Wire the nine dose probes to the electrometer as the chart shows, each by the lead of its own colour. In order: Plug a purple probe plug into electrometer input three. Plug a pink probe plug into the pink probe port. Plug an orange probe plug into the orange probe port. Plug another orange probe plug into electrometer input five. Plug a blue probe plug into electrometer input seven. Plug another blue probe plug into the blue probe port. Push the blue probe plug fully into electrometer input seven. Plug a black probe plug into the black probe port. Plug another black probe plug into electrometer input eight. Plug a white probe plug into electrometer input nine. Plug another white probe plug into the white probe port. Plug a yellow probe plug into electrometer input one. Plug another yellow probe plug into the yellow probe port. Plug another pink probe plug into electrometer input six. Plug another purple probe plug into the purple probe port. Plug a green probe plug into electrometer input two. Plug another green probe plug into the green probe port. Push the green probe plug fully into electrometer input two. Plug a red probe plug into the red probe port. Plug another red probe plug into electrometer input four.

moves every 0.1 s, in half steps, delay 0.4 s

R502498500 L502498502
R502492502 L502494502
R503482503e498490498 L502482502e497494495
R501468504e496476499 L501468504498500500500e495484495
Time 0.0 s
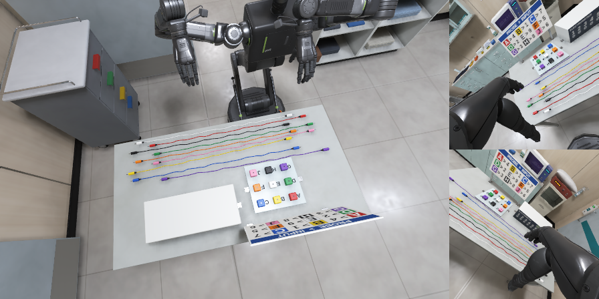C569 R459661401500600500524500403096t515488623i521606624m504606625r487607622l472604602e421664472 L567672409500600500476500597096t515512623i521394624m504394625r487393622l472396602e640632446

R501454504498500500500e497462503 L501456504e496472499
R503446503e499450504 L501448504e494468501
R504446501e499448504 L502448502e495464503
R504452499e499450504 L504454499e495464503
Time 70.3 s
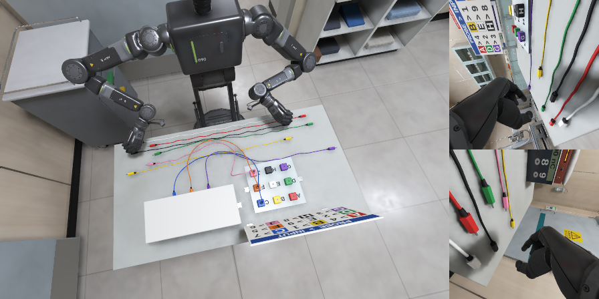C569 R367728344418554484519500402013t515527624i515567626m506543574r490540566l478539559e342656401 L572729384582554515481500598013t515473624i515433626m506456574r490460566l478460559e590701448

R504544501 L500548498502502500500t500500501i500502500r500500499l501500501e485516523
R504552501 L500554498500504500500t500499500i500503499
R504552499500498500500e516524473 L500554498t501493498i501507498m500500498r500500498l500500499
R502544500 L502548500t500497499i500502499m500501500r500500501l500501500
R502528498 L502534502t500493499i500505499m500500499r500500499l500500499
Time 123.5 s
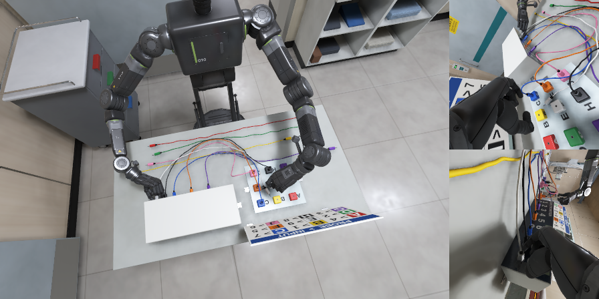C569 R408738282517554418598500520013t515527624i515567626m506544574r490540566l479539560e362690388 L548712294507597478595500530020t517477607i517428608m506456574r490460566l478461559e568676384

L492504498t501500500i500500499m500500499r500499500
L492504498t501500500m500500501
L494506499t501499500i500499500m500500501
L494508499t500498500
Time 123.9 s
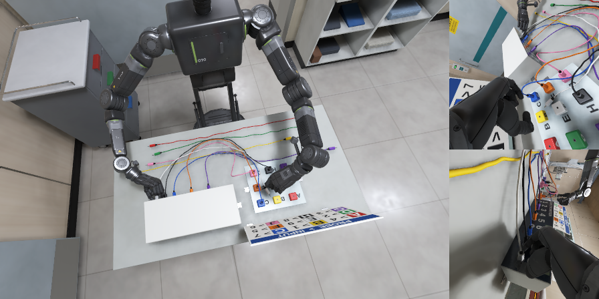C569 R408738282517554418598500520013t515527624i515567626m506544574r490540566l479539560e362690388 L546713293507597478595500530018t517477607i517432608m506456574r490460566l478461559e567675383

L494508499r500501500
L494510499
L494512499
L494516499
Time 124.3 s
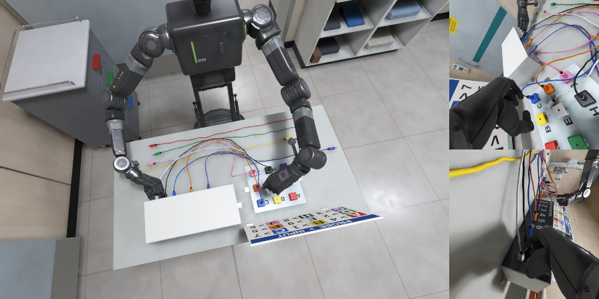C569 R408738282517554418598500520013t515527624i515567626m506544574r490540566l479539560e362690388 L544714292507597478595500530016t517475606i517432607m506456575r490459566l478461559e565676383

L496518499
L496520501
L496522501
L498528502
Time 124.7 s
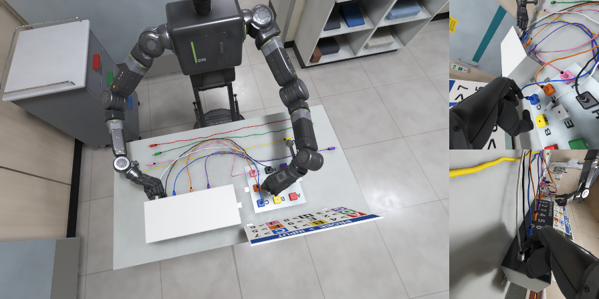C569 R408738282517554418598500520013t515527624i515567626m506544574r490540566l479539560e362690388 L543717291507597478595500530015t517474606i517432607m506456575r490460566l478461559e563676382

L500530502
L502522502
hold
hold
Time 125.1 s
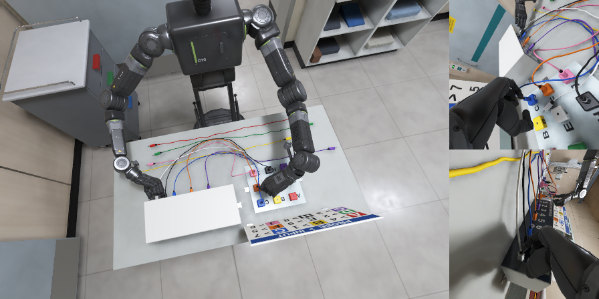C569 R408738282516554418598500520013t515527624i515567626m506544574r490540566l479539560e362690388 L541721291507597478595500530015t517474606i517432607m506456575r490460566l478461559e562678382

hold
L510512500496502499500
L517526497492502498500
L515540495490504498500
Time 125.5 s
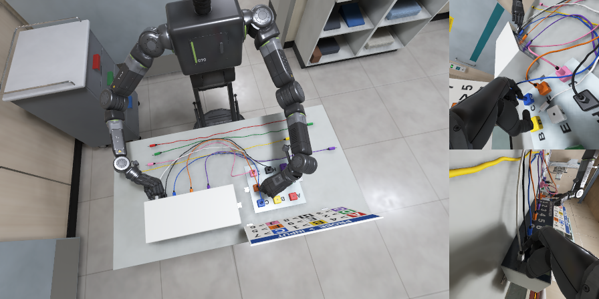C569 R408738282516554418598500520013t515527624i515567626m506544574r490540566l479539560e362690388 L541726291507597478595500530015t517474606i517432607m506456575r490460566l478461559e560679382

L509548496489504496500
L500552498491502496500
L494550499492502498500
L490544500
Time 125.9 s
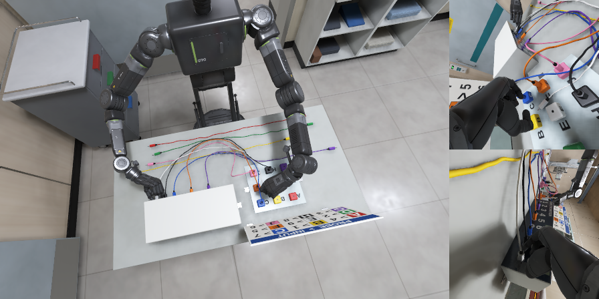C569 R408738282517554418598500520013t515527624i515567626m506544574r490540566l479539560e362690388 L542728290507597477596500529015t517474606i517432607m506456575r490460566l478461559e560680382

L491536502
L495526503
L499518504
hold
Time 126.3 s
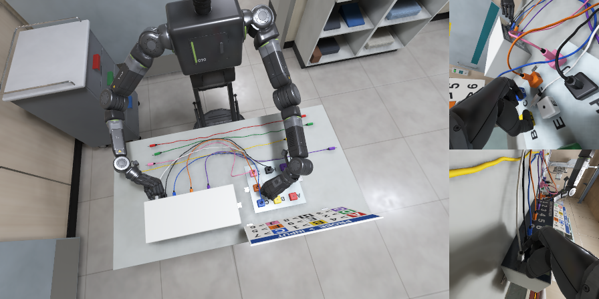C569 R408738282516554418598500520013t515527624i515567626m506544574r490540566l479539560e362690388 L543740289509595469596500527015t517474606i517432607m506456575r490460566l478461559e557683382

hold
hold
L502498502
L502500502
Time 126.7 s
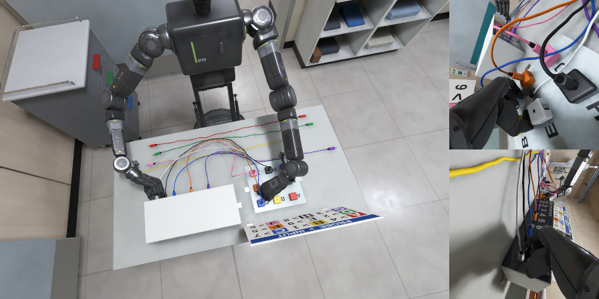C569 R408738282516554418598500520013t515527624i515567626m506544574r490540566l479539560e362690388 L542747289508595469596500527015t517474606i517432607m506456575r490460566l478461559e554684381

hold
L500500502
hold
L501500504
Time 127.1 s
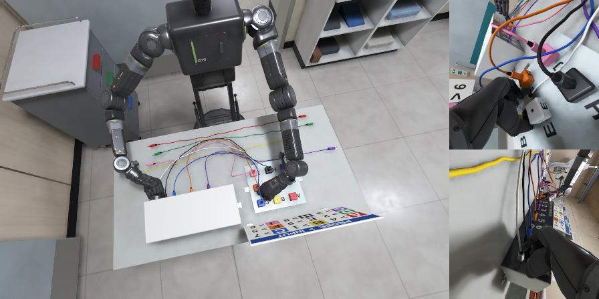C569 R408738282516554418598500520013t515527624i515567626m506544574r490540566l479539560e362690388 L542747289508595469596500527015t517474606i517432607m506456575r490460566l478461559e554684381

Lt500495500i500505500
hold
L502498502
Li500505500
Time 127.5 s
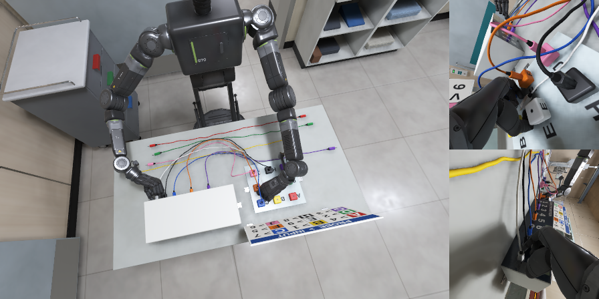C569 R408738282517554418598500520013t515527624i515567626m506544574r490540566l479539560e362690388 L542748289508595469596500527015t517474606i517432607m506456575r490460566l478461559e553683381

Lt500499500
Lt500498500i500505500
Lt500497500i500505500
L502500502t500501500i500501500
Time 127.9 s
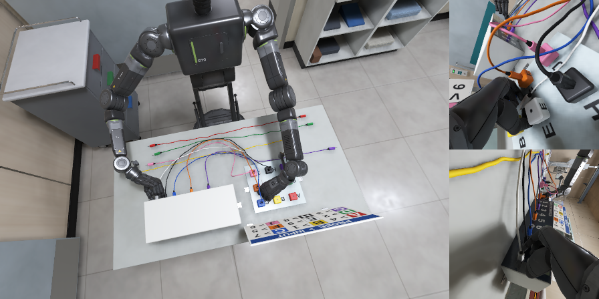C569 R408738282516554418598500520013t515527624i515567626m506544574r490540566l479539560e362690388 L542748289508595469596500527008t517469606i518437608m506457575r490460566l478461559e553684381

Lt500499498i500502498m500500498r500499499l501500499
Lt501497498i501503498m500500497r500500497l501500497
Lt501496498m500500497
Lm500500497r500500497
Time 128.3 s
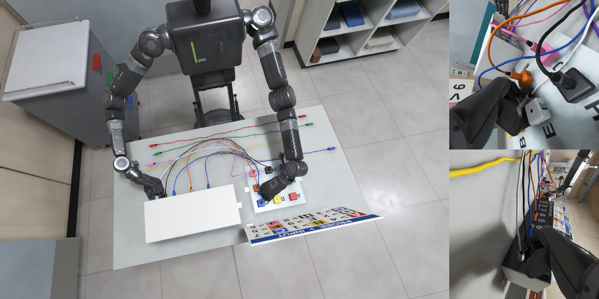C569 R408738282516554418598500520013t515527624i515567626m506544574r490540566l479539560e362690388 L542748289508595469596500527005t517468607i518440608m506457575r490460566l478461559e553683381

Lm500500497r500500497l500500498
Lm500500497r500500497l500500498
Lm500500497r500500497l500500498
L501494504t500498499i500504499m500500497r500499497l500499498
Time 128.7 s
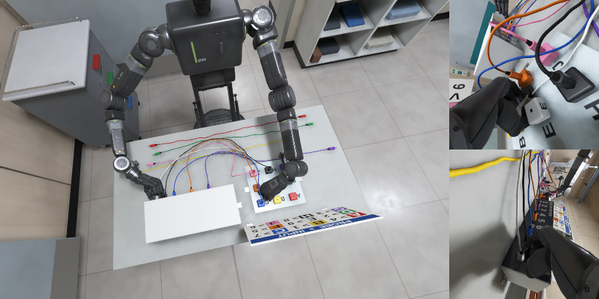C569 R408738282516554418598500520013t515527624i515567626m506544574r490540566l479539560e362690388 L542748289508595469596500527004t518468606i519441607m506456572r490460564l479460557e553683381

L501488504
L502482502m500500497l500499498
L502478502
L502476502m500499498r500499499
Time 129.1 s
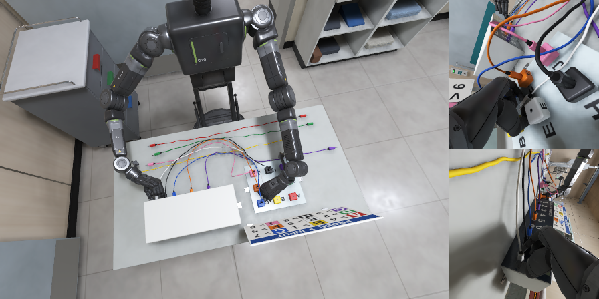C569 R408738282517554418598500520013t515527624i515567626m506544574r490540566l479539560e362690388 L542748289508595469596500527003t518467606i519441607m506456568r490460560l479460555e553683381

L502476502
L504474503t500499500i501502499m500499501
L505472505m500500502r500500501l500500501
L507466508t500500499m500501503
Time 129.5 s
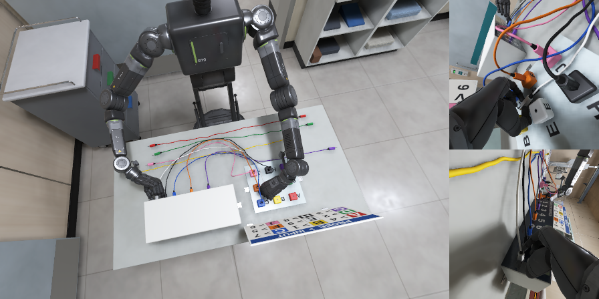C569 R408738282517554418598500520013t515527624i515567626m506544574r490540566l479539560e362690388 L542744289509595469596500527003t518467606i518441608m506456565r490459558l478459552e555684382

L506460511i500502499r500500502l501501502
L505454513
L505452517t500498499i500503499m500500501
L504448521
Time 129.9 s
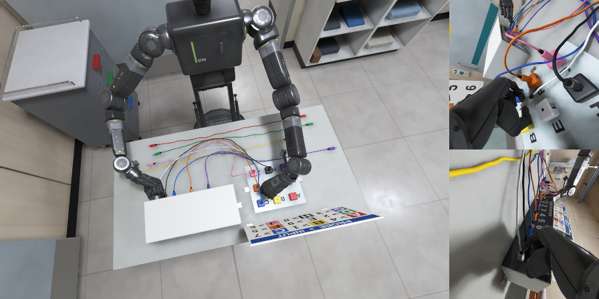C569 R408738282517554418598500520013t515527624i515567626m506544574r490540566l479539560e362690388 L542739289509595469596500527004t518467607i519441608m506455566r490459558l478459553e558684383

L503446525
L502458521
L502480511
hold
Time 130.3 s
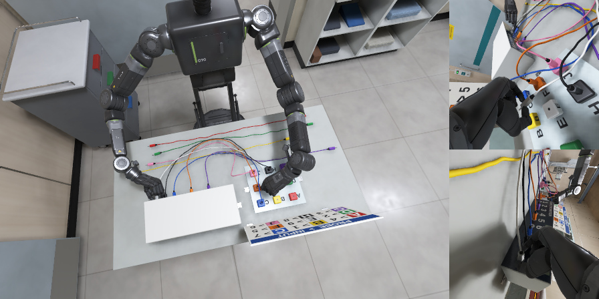C569 R408738282517554418598500520013t515527624i515567626m506544574r490540566l479539560e362690388 L543730292509595469596500527004t518467606i518441608m506456567r490459560l479460554e563685386

hold
hold
L501484506
L499468512
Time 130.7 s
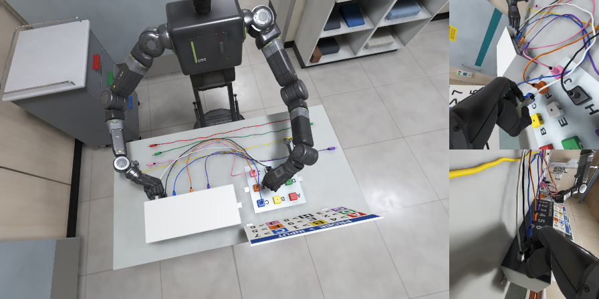C569 R408738282517554418598500520013t515527624i515567626m506544574r490540566l479539560e362690388 L543723295509595469596500527003t518467606i518441608m506456568r490459560l479460554e567686389

L499452524
L498444538500498500500
L497444553500486500500
L497452563500474500500
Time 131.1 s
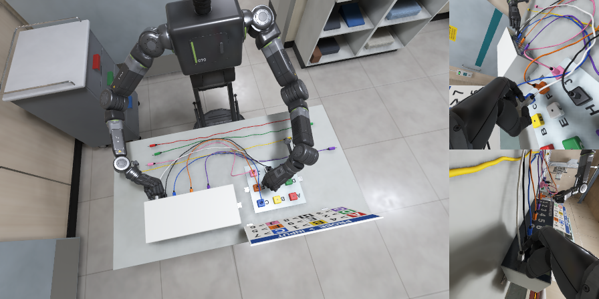C569 R408738282517554418598500520013t515527624i515567626m506544574r490540566l479539560e362690388 L543721295508595469596500527003t518467606i518441608m506456568r490459560l479460554e567685389

L499462571502466500500t500499500e547516557
L504472570502464502500t500498500i501503499
L508484571500462502500i501504498
L512492568500462500500t500497498m500500499r499500499l500499499
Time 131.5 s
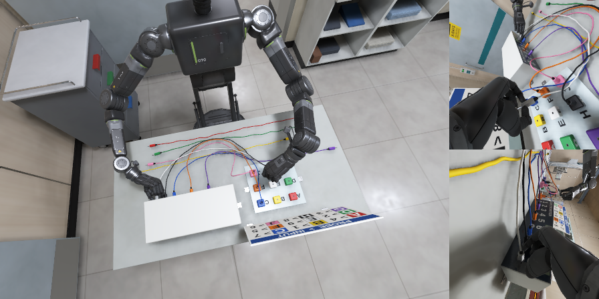C569 R408738282517554418598500520013t515527624i515567626m506544574r490540566l479539560e362690388 L542710304511594469594500534003t518467606i518442608m506456568r490459560l479460554e574686394

L517500567502462500500t500496498i500504498m500499498
L521506564502462500500r499499498
L527514559500464500500m500499498l500500499
L529518555500464500500
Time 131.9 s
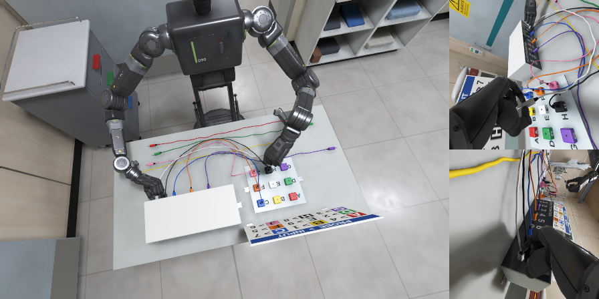C569 R408738282517554418598500520013t515527624i515567626m506544574r490540566l479539560e362690388 L543706317518594472584500554003t518467607i519442608m506456568r490459560l479460554e583690407

L532524550500462500500
L535528546502462500500
L538534543502462500500
L539536537500464500500
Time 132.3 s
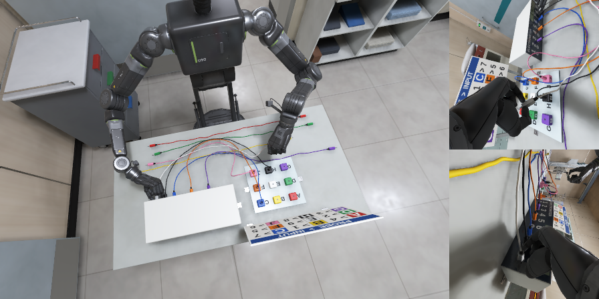C569 R408738282517554418598500520013t515527624i515567626m506544574r490540566l479539560e362690388 L549708332525594479563500578003t518467607i518442608m506455565r490458558l478459553e589693419

L540542533500462500500t500497499i500503499m500501501
L539544527500462500500t500498499m500501502r500500501l501500501
L540550523500462500500r500501502
L539554520500464498500m500500502l501500502
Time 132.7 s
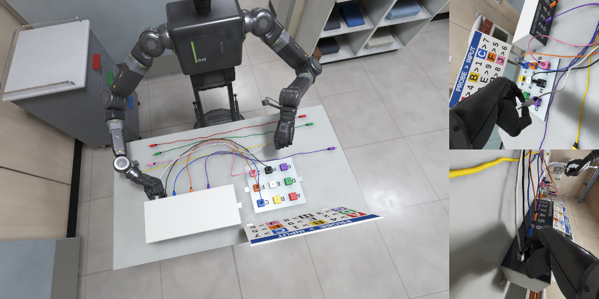C569 R409738282517554418598500520013t515527624i515567626m506544574r490540566l479539560e362691388 L556713341529595486542500591003t518467607i518442608m506455565r490458558l478459553e591695430

L537560518500464498500
L534562513500464500500
L529566508500468500500
L522566505500476500500
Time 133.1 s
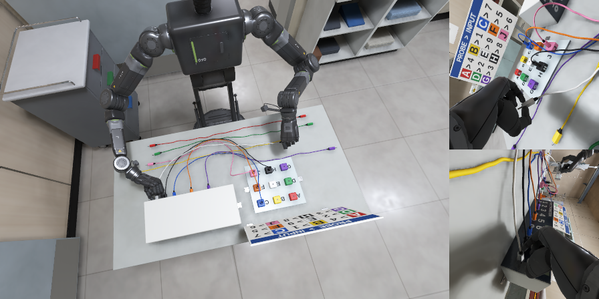C569 R409738282517554418598500520013t515527624i515567626m506544574r490540566l479539560e362690388 L565725347532595496512500599003t518467607i518442608m506456567r490458559l479459554e591698438

L511558504500486500500
L505548503
L502534502
L502524500
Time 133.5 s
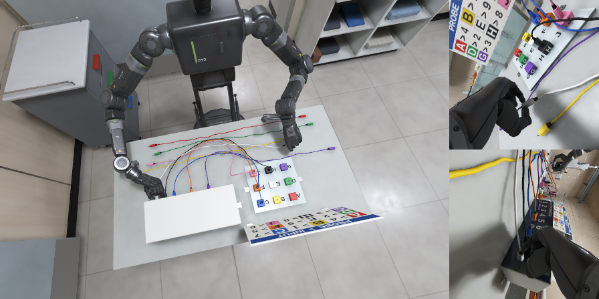C569 R409738282516554418598500520013t515527624i515567626m506544574r490540566l479539560e362690388 L572737350532595503489500599003t518467607i518442608m506456567r490459560l479459555e587704443

L502514500
L502508500i500502499
L500504500t500499500i500501500
Lt500501500i500499500
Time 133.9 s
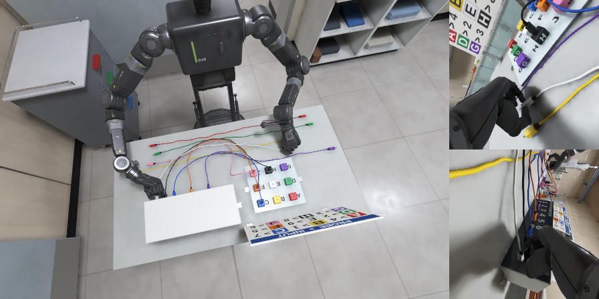C569 R409738282516554418598500520013t515527624i515567626m506544574r490540566l479539560e362690388 L573747350532595505483500599003t518467607i518442608m506456568r490459560l479459555e584707445

Lt500502500
Lt500502500i500498500
Lt500503500i499497500
Lt500506500i499493500m500500501r500500501l500500501
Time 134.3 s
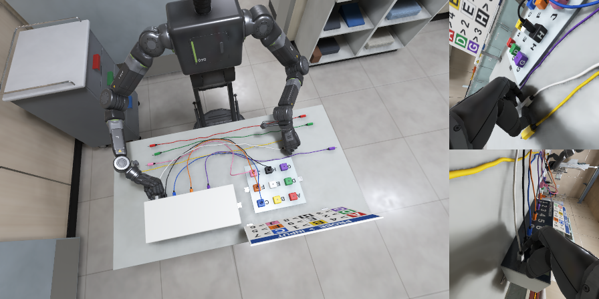C569 R409738282516554418598500520013t515527624i515567626m506544574r490540566l479539560e362690388 L573750350532595505483500599003t518467607i518442608m506456568r490459560l479459555e583708445

Lt500507501i499492500m500500502r500501503l500500502
Lt500505500m500501505r500501504
Li500498499r500501503l500500502
L502496502t500500499m500500504r500500502l500500502
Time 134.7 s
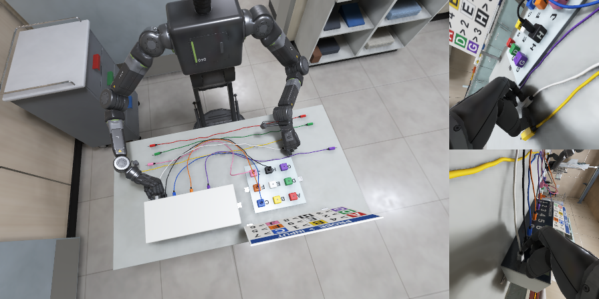C569 R409738282516554418598500520013t515527624i515567626m506544574r490540566l479539560e362690388 L573750350532595505483500599008t517470607i518439608m506456568r490459560l479459555e583708445

L502488502r500500502
L502474500
L502454500t500498500m500500501l500501501
L502438500
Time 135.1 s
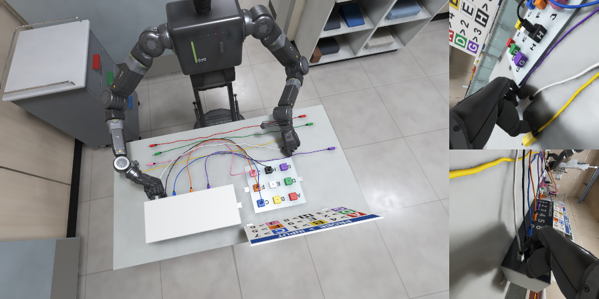C569 R409738282516554418598500520013t515527624i515567626m506544574r490540566l479539560e362690388 L573750350532595505483500599016t517476607i517432608m506457572r490460564l478459557e583708445

L500422500
L500418500l501501501
L500444500
hold
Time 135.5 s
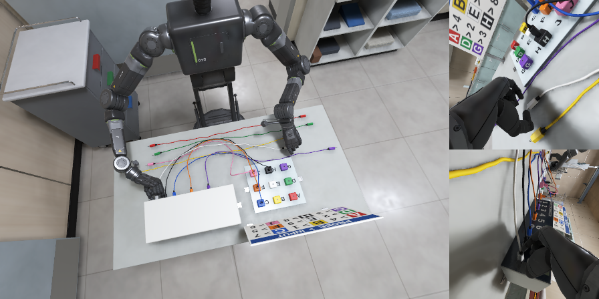C569 R409738282516554418598500520013t515527624i515567626m506544574r490540566l479539560e362690388 L573743350532595505483500599015t517475606i517433607m506456574r490460566l478460559e584706445

L502498502
hold
Li500500501
Lt500503504i499496506
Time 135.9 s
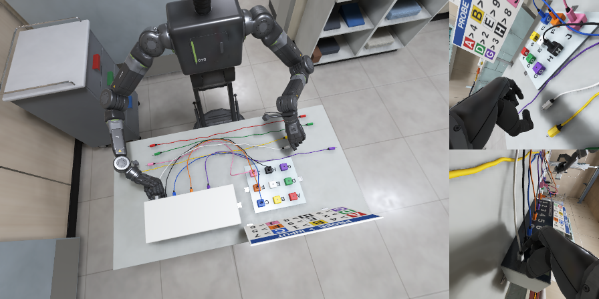C569 R408738282516554418598500520013t515527624i515567626m506544574r490540566l479539560e362690388 L573730350532595505483500599014t517473606i517433607m506457574r490460566l479461560e587703441

Lt500512514i497485515
Lt500527517i498471516
Lt500532512i499468509
Lt500526504
Lt498513500i501490499
Lt498506499
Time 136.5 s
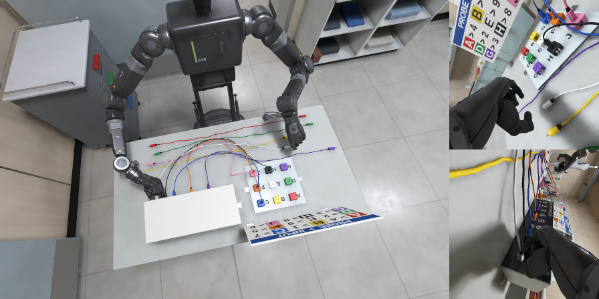C569 R409738282516554418598500520013t515527624i515567626m506544574r490540566l479539560e362690388 L573730350532595505483500599026t518480616i515423619m506457574r490460566l479461560e587703441

hold
L500498500500500498500t499494501i500502501
L500498500501500494500t499488501i499507501
R500498502 L498496500502500490500t500485501i500512501
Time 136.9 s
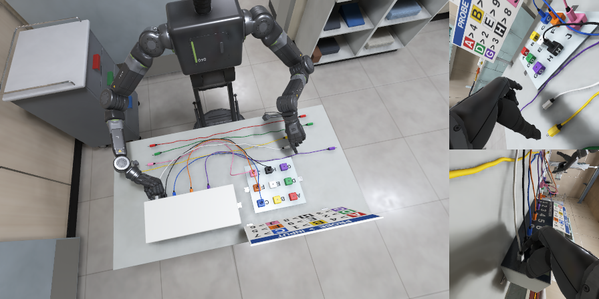C569 R409738282516554418598500520013t515527624i515567626m506544574r490540566l479539560e362690388 L573730350532595505483500599070t516510624i515394624m506457574r490460566l479461560e587703441

L494496499503500484500t500488500i500512500
L492494500505500478500t500489500i500511500
L490496500506500471500t500488500i500512500
L488496498505498466500t500487500i500513500
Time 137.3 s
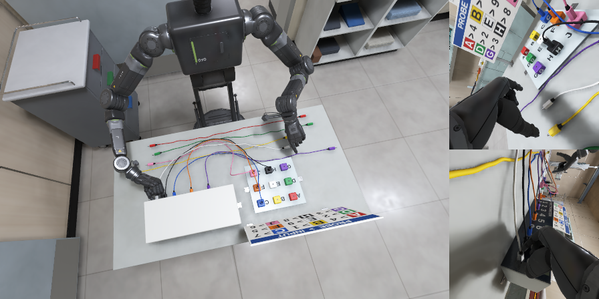C569 R409738282516554418598500520013t515527624i515567626m506544574r490540566l479539560e362690388 L573730350534594506483500599063t515506624i515398625m506457574r490460566l479461560e587703440

L488498499505498464500t500489500i500512500
L488498499507498465500t500491500i500512500
L488500499507498465500t500492500i500511500
L488500499507500467500t500492500i500505500
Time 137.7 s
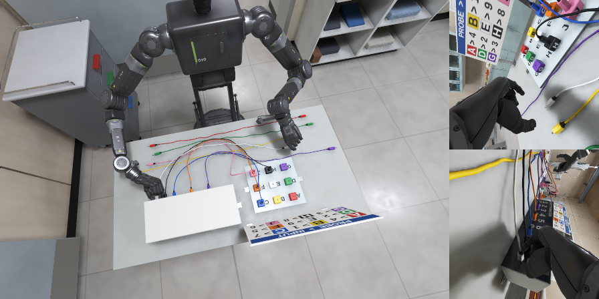C569 R408738283516554418598500520013t515527624i515567626m506544574r490540566l479539560e362690388 L572729350551586509483500599037t515488625i515416625m506457574r490460566l479461560e585704435

L490502500506500471500t500497500i500505500
L492504500505500475500t500500499i500501500
L496504501502498482500t500496499i500507499m500500499l500500499
L498504502501498488500t500498500i500501500m499500500l501500500
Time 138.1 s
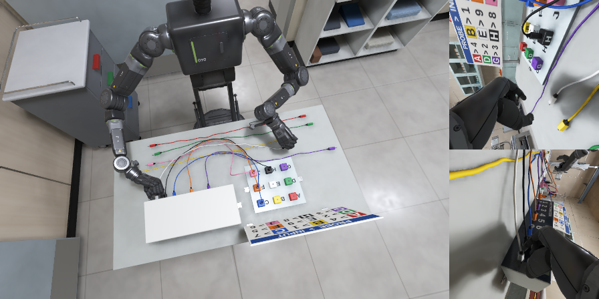C569 R408738282516554418598500520013t515527624i515567626m506544574r490540566l479539560e362690388 L570728350571569514481500598019t515477625i515431626m506457574r490460566l479461560e580707428

L500502500501500494500t500495499i500505499m500500499l500500499
Lt500500501i500498500m500500501l500500501
Lt500501500
hold
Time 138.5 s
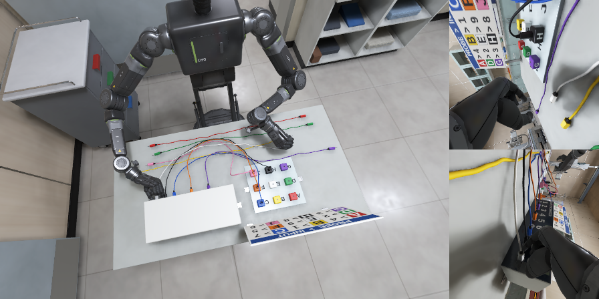C569 R408738282516554418598500520013t515527624i515567626m506544574r490540566l479539560e362690388 L568728350581557516481500598015t515474624i515433625m506457574r490460566l479461560e577708424

hold
hold
L502500502
hold
